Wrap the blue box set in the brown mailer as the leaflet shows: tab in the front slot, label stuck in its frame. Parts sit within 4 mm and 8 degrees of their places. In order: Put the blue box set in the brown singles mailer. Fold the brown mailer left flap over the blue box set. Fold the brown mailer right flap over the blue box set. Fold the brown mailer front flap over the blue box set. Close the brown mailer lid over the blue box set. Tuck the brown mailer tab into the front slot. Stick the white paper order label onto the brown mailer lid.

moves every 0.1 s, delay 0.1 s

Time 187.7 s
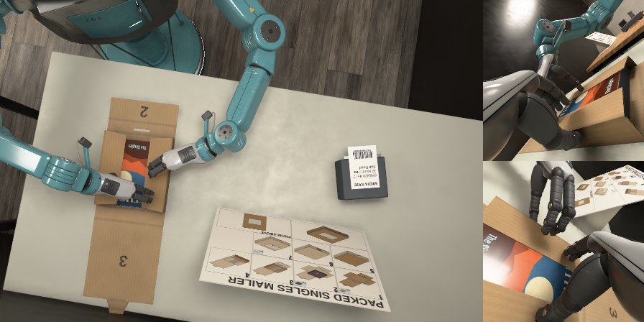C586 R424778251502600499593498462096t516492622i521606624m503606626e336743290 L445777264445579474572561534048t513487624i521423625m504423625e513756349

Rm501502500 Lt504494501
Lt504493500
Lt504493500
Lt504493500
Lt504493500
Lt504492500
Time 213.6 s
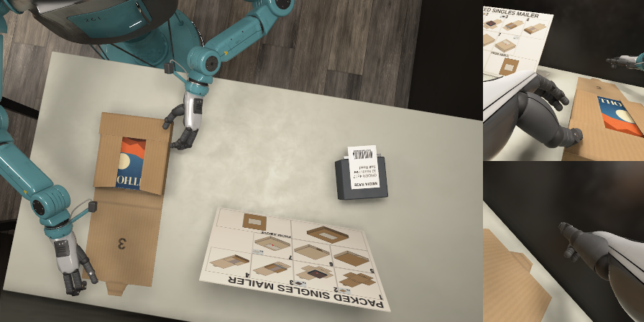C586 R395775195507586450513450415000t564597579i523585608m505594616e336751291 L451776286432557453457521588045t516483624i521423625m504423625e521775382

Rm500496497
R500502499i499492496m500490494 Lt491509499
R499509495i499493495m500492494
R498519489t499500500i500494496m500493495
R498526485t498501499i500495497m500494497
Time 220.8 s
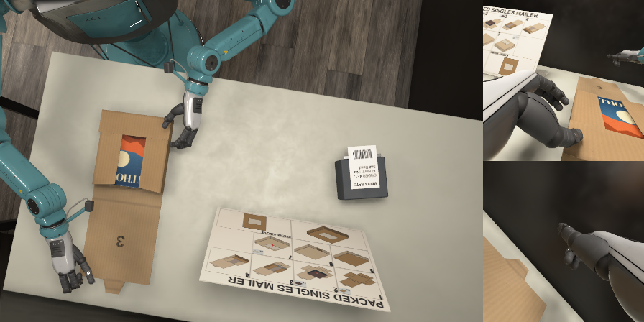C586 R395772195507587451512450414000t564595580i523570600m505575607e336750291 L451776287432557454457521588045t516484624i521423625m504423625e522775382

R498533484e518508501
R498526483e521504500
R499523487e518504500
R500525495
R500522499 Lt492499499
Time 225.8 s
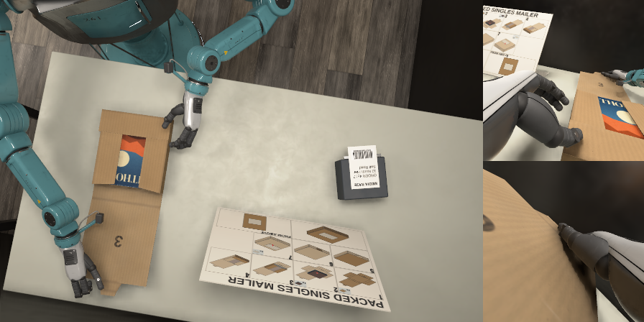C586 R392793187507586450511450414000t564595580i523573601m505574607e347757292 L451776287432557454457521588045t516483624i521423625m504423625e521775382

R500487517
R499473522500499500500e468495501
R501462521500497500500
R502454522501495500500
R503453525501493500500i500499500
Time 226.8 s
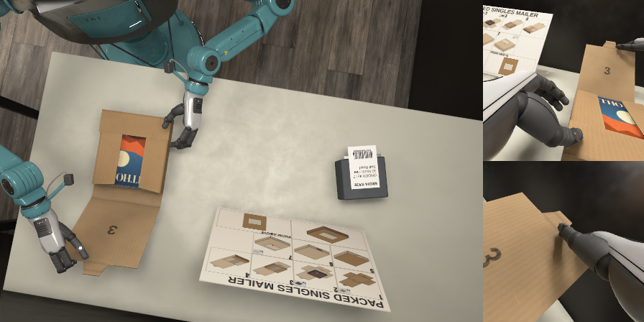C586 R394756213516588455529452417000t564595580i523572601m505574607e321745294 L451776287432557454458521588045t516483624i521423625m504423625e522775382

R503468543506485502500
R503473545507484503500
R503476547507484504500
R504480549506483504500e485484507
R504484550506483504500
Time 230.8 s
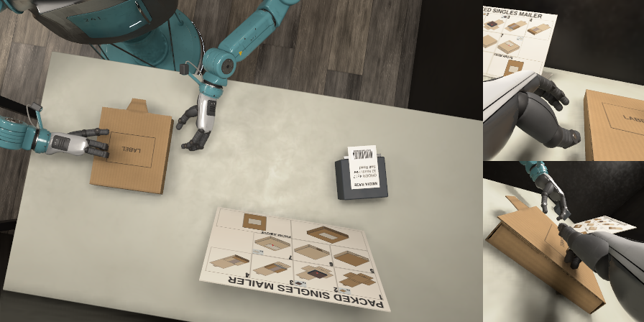C586 R399784277538592490590461480000t564595580i523572601m505575605e293751314 L460776287431558457464523590045t513484625i521423625m504423625e528766387

L496498512491511493500t502500500
Rm500499504 L495498513490513492500
L495498514490514492500
L496497513490514492500
Rm500499505 L496496514490513492500
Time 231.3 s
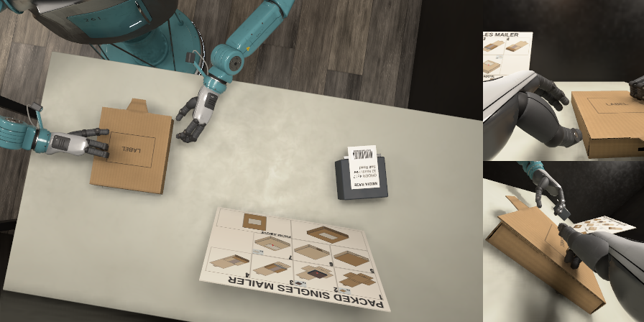C586 R399784277538592490590461480000t564595580i523572601m504576605e293751314 L457775293430560462486541590045t515483625i521423625m504423625e531760390

L495497513490513492500
Rm501499505 L494497514490514491500
L495497513490514491500
Rm501499505 L494498512490514492500
L493499511490514493500
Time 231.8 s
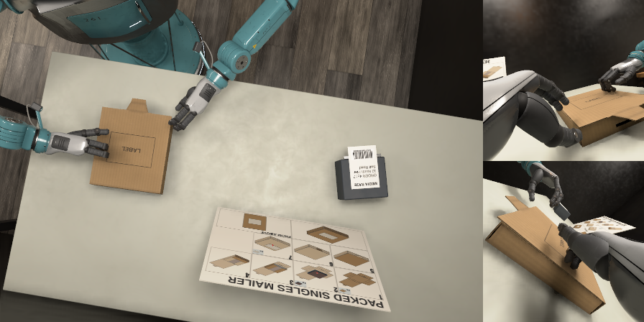C586 R399784277538592490590460480000t564595580i523572601m505575606e293751314 L455773301432565467516557581045t515483625i521423625m504423625e536748391

L492500510490515494500
Rm501500505 L492502509490515495500
L491504507490516495500
L490505506491516496500
L489505506491516496500
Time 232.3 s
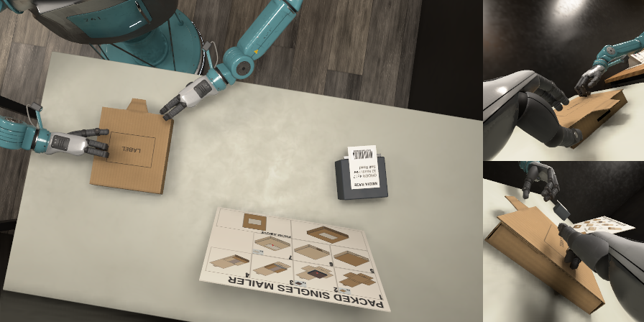C586 R399784277538592490590460480000t564595580i523572601m505575606e293751314 L450774306430566473542568560045t515483625i521423625m504423625e537736385

Rm500500505 L489504506490515496500
L489504505490515497500
L490504504490516497500
L490504505490516496500
L490503505490515496500
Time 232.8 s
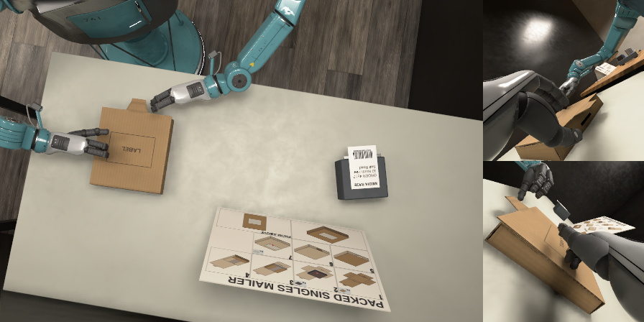C586 R399784277538592490590460480000t564595580i523572601m505575607e293751314 L445776309428567481560573532045t515483625i521423625m504423625e534734376

L489503505490515496500
L489504505490516496500
L489504505490516497500
Rm501501505 L489504505490515497500
L488504504490515497500
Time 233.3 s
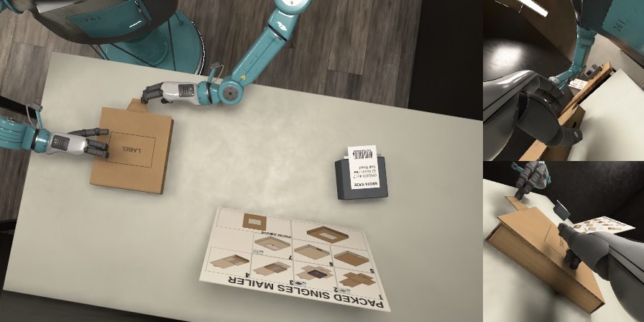C586 R399784277538592490590460480000t564595580i523572601m505575607e293751314 L438778313429569489570571496045t515483625i521423625m504423625e529733364

L486503502490514497500
L482504499491512497500
L481504495492508498500
L487503496496504500500
hold
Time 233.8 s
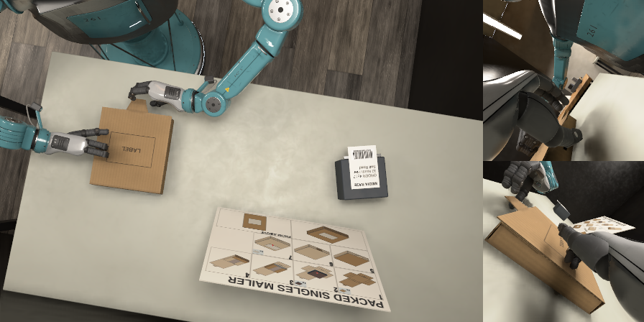C586 R398784277538592490590460480000t564595580i523572601m505575607e293751314 L431780312430571492570566474045t515483625i521423625m504423625e524733355

Rm500501505 L500500499500500500500
hold
L500501499t500497500i500502500m500503500
L500501496t500495500i500505500m500505500
L500502493t500494500m500505500
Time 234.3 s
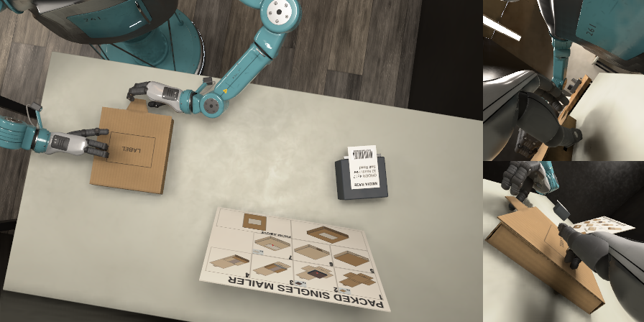C586 R398784277538592490590460480000t564595580i523572601m505575607e293751315 L430780312430571492570566473041t515481625i521425625m504426625e523733354

L500502492t500495500i500505500m500505500
L499502493t500495500i500504500m500505500
L500501495t500495500i500504500m500505500
L500501498t500495500i500504500m500505500
Lt500495500i500505500m500505500
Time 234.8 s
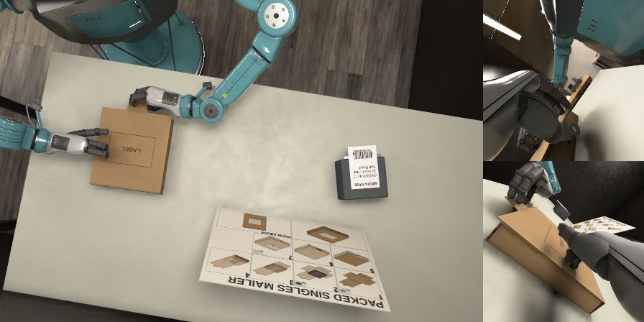C586 R398784277538592490590460480000t564595580i523572601m505575607e293751315 L430781309430571492570566473026t515474625i521432625m504434625e522734352

Lt500495500i500505500m500505500
Lt500495500i500499500m500502500
Lt500495500m500499500
Lt500495500
Lt500495500
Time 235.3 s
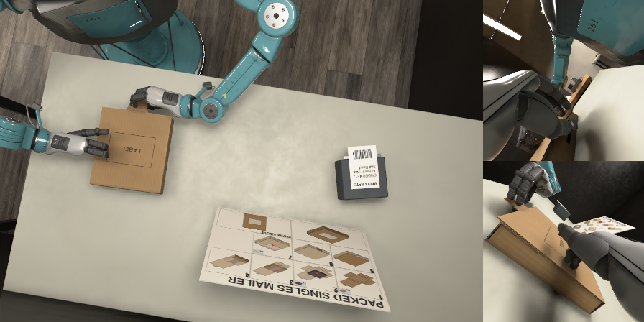C586 R398784277538592490590460480000t564595580i523572601m505575607e293751315 L430781309430571492570566473018t515467625i521433625m504436626e522734352

L500500499497503500500t500494500
L500500499494506499500t500494500
L500501499492509499500t500496498i500503499m500502499
L500501500490510499500t500489495i499508498m500505498
L499501500489511499500t501482492i499513496m500508497
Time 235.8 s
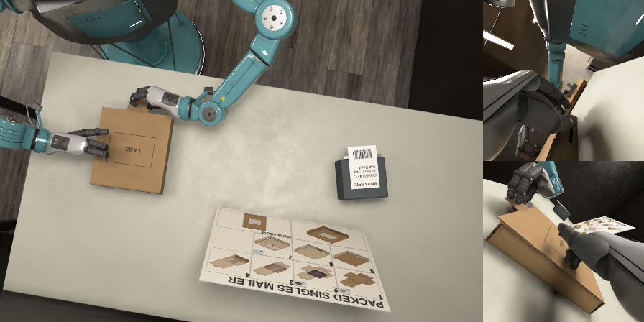C586 R398784277539592490590460480000t564595580i523572601m505575607e293751315 L430781309430571492567562458012t517462624i521434625m504436625e520734349

Rm501501506 L500500499490511499500t500481492i499512496m500508497
L500500499491509498500i500509497
L500500500493507498500i500506499
L500500500496504499500t497483493m501508498
Rm500501505 Lt496483493
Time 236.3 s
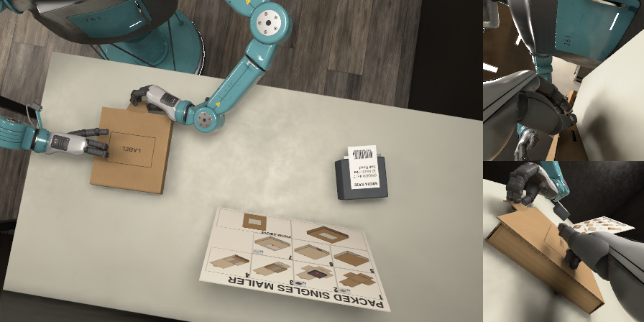C586 R398784277539592490589460480000t564595580i523572601m505575607e293751315 L430781309429570492560554441007t519460623i521439624m503437625e517733346

hold
hold
Rm500502505 Lt495483493
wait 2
L500500500504496498500t497491497i500503499m501504499
L501500500508492499500t500499500i500500501m500501500
L502500499510489499500t500501500i500499500m500499500
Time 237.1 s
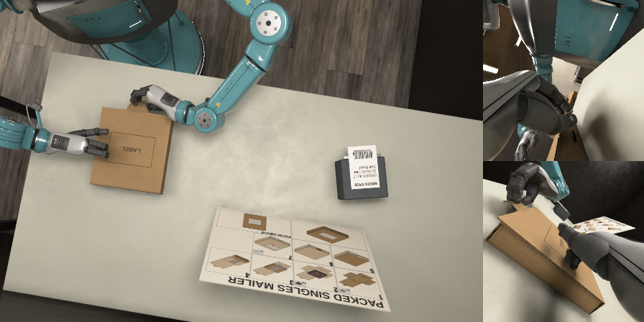C586 R398784277539592490589460480000t564595580i523572601m505575607e293751315 L430781309429570492561556443008t519460624i521439624m503437625e518734347

L503501499511488500500t501501500i500498500m500498500
L504501499511489500500t500501500i500498500m500497500
L503501499510490501500t500502500i500497500m500497500
Rm501501504 L502500505509490501500t498513500i500490500m500492500
L500500512509491501500t497519500i500481500m500487500
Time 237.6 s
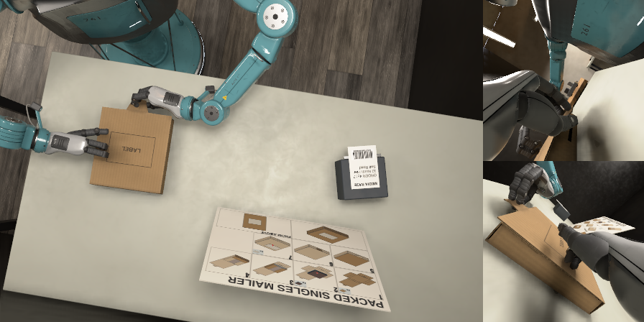C586 R398784277539592490589460480000t564595580i523572601m505576607e293751315 L431781309430571492569566470015t519464624i521435625m503433625e523735353

L497498514510490499500t497522500i500480500m500484500
L493496513511489498500t498517500i500487500m501487500
L487493507509489495500i500495500m501494500
L482492501508490493500i500501501
L479491498508490492500t500502500
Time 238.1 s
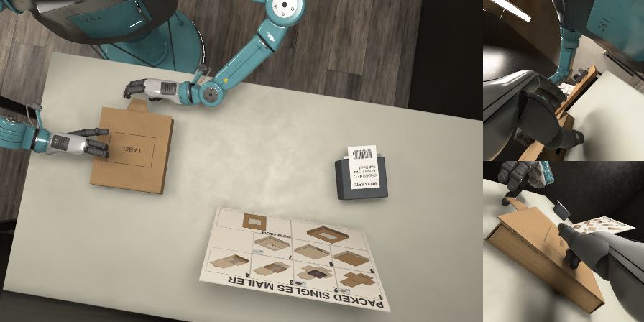C586 R398784277538592490590460480000t564595580i523572601m505576607e293751315 L427779315435575491576565496060t515489624i521414625m504416625e526730357

L480492498507491492500
L486494497505493493500
Rm500501505 L491496495503495496500
L496500493501496500500
L499503493500495503500
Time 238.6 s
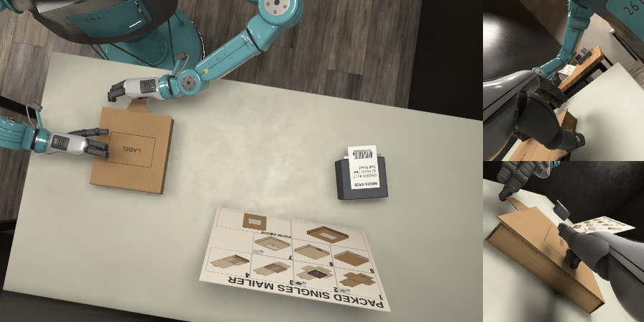C586 R398784277538592490590460480000t564595580i523572601m505576607e293751315 L420776313445583491582556512060t515490624i521415626m504416625e522723353

L501505493499493504500
L502505492499492505500t498500500
L502505492499491505500
L502504492498490506500
L502503491497489506500t495499499
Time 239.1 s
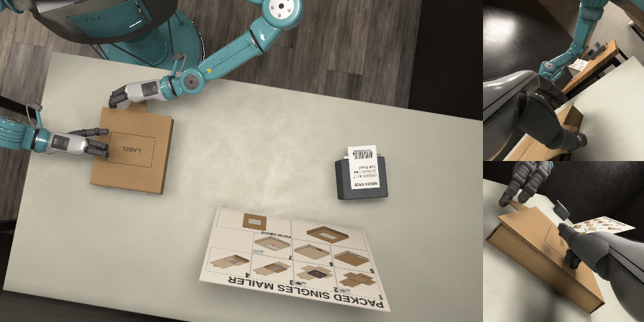C586 R398784277538592490590460480000t564595580i523572601m505576607e293751315 L420778310441579484576562521061t518492625i521415626m504416625e525731356

L502503491497489506500
L502502490497490505500t494497500
L502502491497491505500t493496500
L502501494t493495500
hold
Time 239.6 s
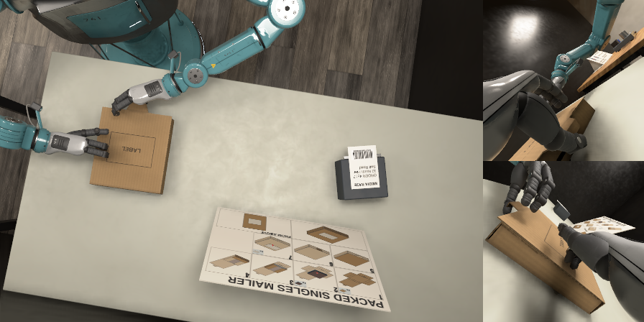C586 R398784277539592490590460480000t564595580i523572601m505576607e293751315 L420778306438572469564570532062t516492624i521415626m504416625e527748363

hold
Rm501500505
hold
L501500501t498499500
L504499509501502498500t499499500
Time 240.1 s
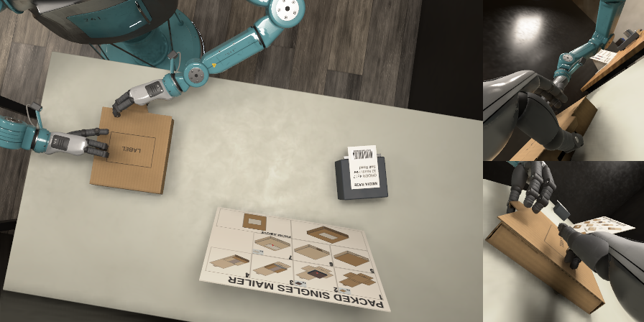C586 R398784277539592490589460480000t564595580i523572601m505576607e293751315 L421779306437571468563571532059t513490624i521415626m504416625e527750364

L506496516502505496500
L504485513502508495500
L501478505503509494500t502501500
L498480493503509494500
L497487484502508496500t502500500
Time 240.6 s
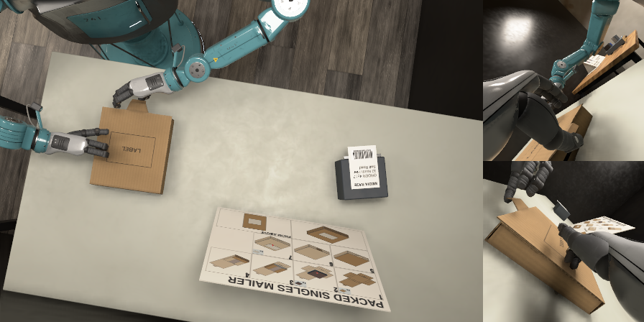C586 R399784277539592490589460480000t564595580i523572601m505575607e293751314 L422772311440577477572564527061t515491624i521415626m504416625e528730360

Rm500501504 L496496481501506498500
L497503483500504498500t498499500
L499508490500501499500
L500510498500499500500
L500511502500498500500t498499500
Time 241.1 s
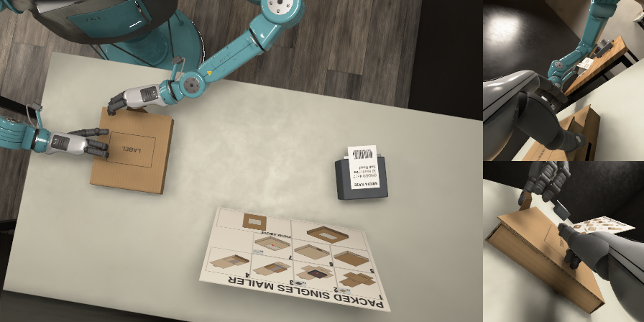C586 R398784277539592490590460480000t564595580i523572601m505576607e293751315 L421772304441579482576561523061t516491624i521415626m504416625e523725354

L500510501500497499500
L500509499500496499500
R500508503 L500508497501496499500
R501505504m500500505 L500505498
R501501505
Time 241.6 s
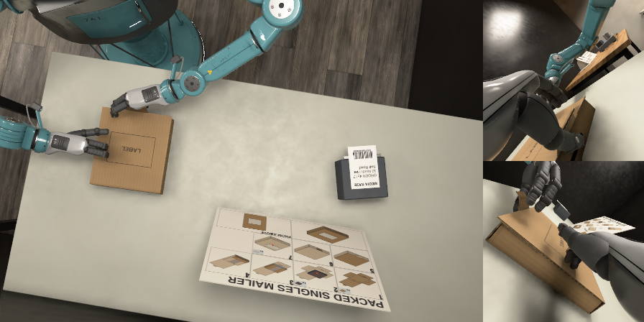C586 R398784277538592490590460480000t564595580i523572601m505576607e293751314 L421777304443580479575560528060t514491624i521415626m504416625e524730355

R501498506 L500498500t500499500
R501498505 L500495499t501499500
Rm501500501 L500494499
Rm501500500 L499495499
Rm501500499 L499499497500500499500
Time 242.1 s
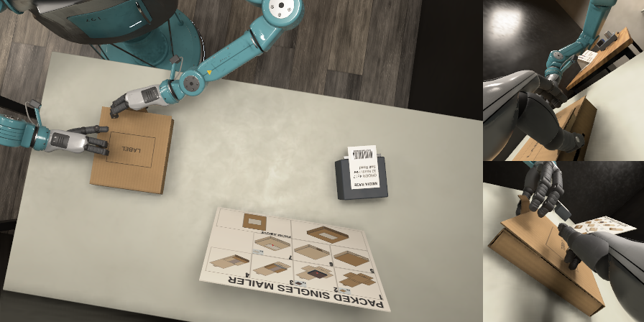C586 R399782279537592491590462480000t564595580i523572601m505576610e293750314 L421775304444580479575560528060t515490624i521415626m504416625e524728355

Rm500499498 L499503495500500498500
L499503496
hold
Rm500499499
Rm500499499
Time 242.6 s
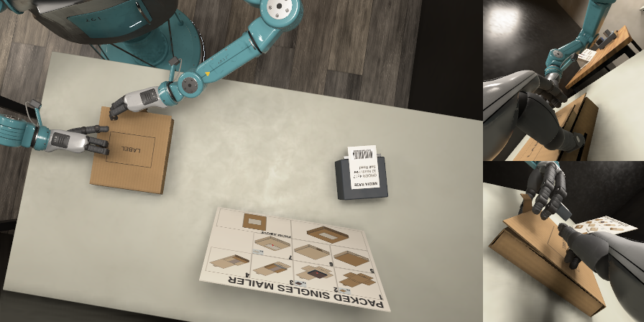C586 R399782279537593491590462480000t564595580i523572601m505576608e293750314 L421775303445581479576559528060t515490624i521415626m504416625e523727353

Rm500499499
hold
Lt500500501
Rm500499500
L500501501
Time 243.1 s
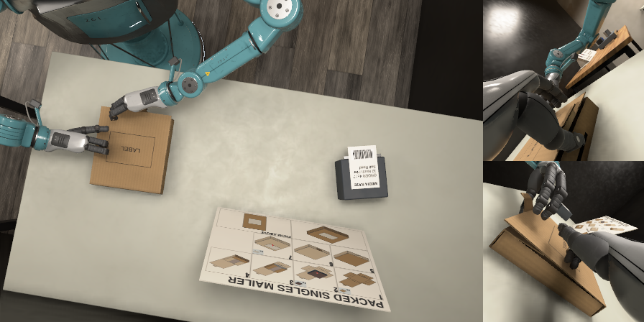C586 R399782279537593492590462480000t564595580i523572601m505575607e293750314 L421775303445581479576559528060t515490624i521415626m504416625e523727353

R500504499 L501503506500500501500
R499507499 L502504512500500502500
R499509498 L503503517499500503500
R499509498 L503502519499501503500t500499499
R499507498 L503501519t500500499
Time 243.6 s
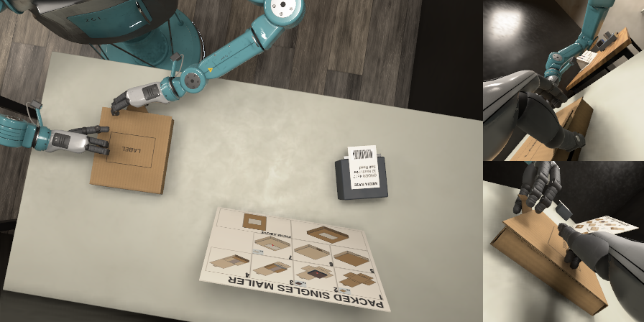C586 R399784279537592491590462480000t564595580i523572601m505576606e293751314 L422776307443579479574561527060t515491625i521415626m504416625e526731357

Rm499498502 L503498516500501501500
Rm499498503 L502490510500502500500
L500482503
L499478500501501499500
Rm500498504 L499480500501501499500
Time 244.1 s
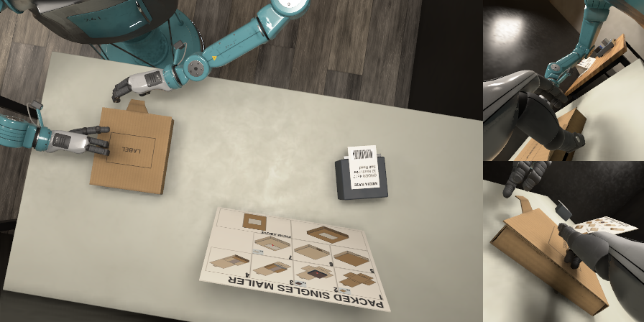C586 R399784278538592491590461480000t564595580i523572601m505576605e293751314 L423772314441578479574562525060t515491624i521415626m504416625e528729362

L499489500
L500497499
Rm500498504
hold
hold
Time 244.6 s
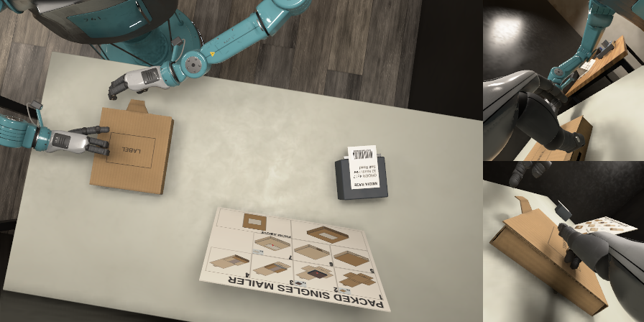C586 R399784278538592491590461480000t564595580i523572601m505575606e293751314 L423767314442579480575562525060t515491624i521415626m504416625e528723362

R499508499
hold
L499500498
Rm499499504
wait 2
Rm500500504 L499496490500501500500
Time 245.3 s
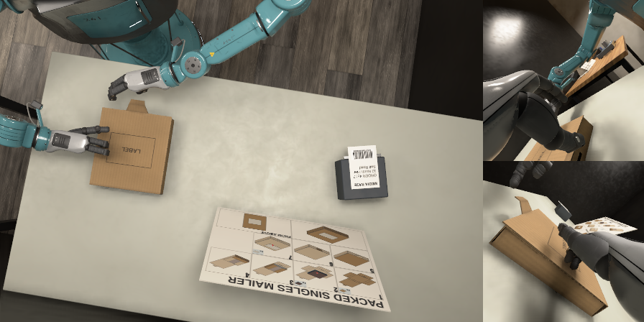C586 R399784278538592490590461480000t564595580i523572601m505575607e293751315 L422767314442579480575562525060t515491624i521415626m504416625e528723362

L498492481500503500500
L497494477
L497500478500502500500
L498507485
Rm500500504 L499512493
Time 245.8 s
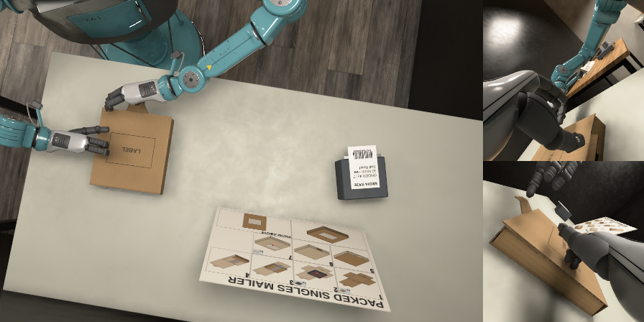C586 R399784278538592490590461480000t564595580i523572601m505575607e293751315 L421765305441579483576562522060t515491624i521415626m504416625e524720356

L500514498
L500514498
Rm500501504 L500513499500499500500
L500512500500498500500
L500511500500498500500
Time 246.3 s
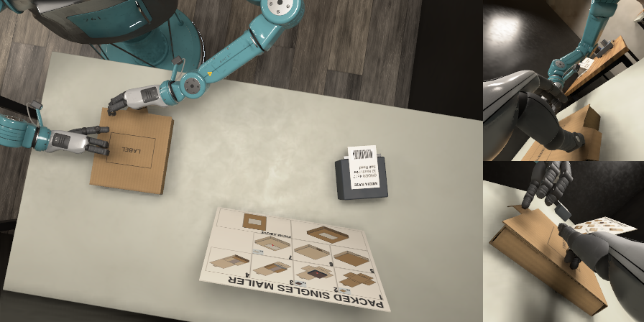C586 R399784278538592490590461480000t564595580i523572601m505575607e293751315 L421772305441579482575562523059t515490624i521415626m504416625e523725354

Rm499501504 L500511500501497499500
L500511498501496499500t500503500
L500510497500496499500
L500506497t498503500
L500502498500499500500
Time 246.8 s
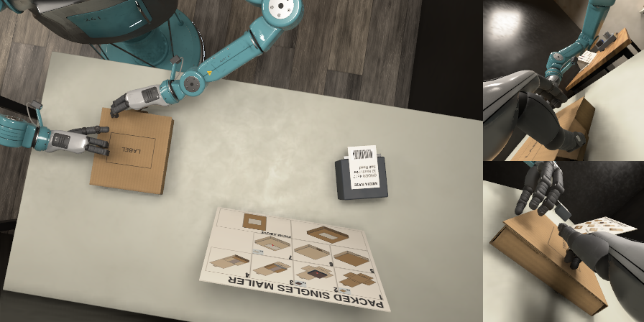C586 R399784278538592490590461480000t564595580i523572601m505575607e293751315 L421777304444580479575560527060t516491624i521415626m504416625e524730355

L500501498
Rm500501504
Lt497501500
R499507499
R500504499
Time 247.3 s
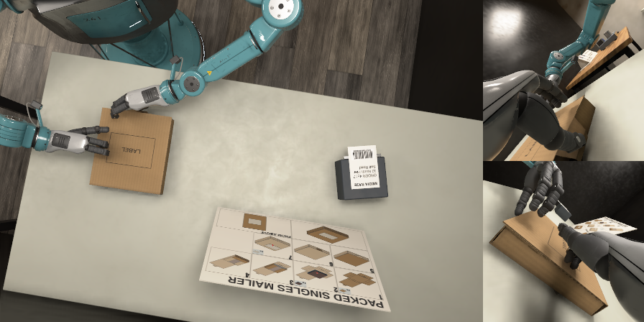C586 R399784278538592491590461480000t564595580i523572601m505576607e293751315 L421777304444580479575560528061t516491624i521415626m504416625e524730355

R500501499
R500499500 L500498499
R501497500m500501503 L500496499
R501498501 L500495499
Rm500500501 L500495499t497500500
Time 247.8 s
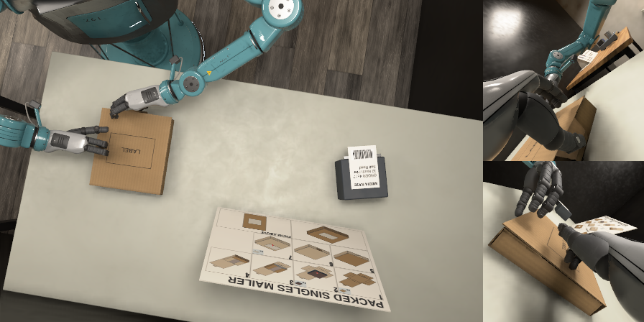C586 R399782278537592491590462480000t564595580i523572601m505576610e293750314 L421776304444580479575560528061t515492624i521415626m504416625e524730355

Rm500500499 L500498497500500499500
L500501496500500498500
Rm501499499 Lt497499500
Rm501499499
Rm501499499 L500500499t497499500
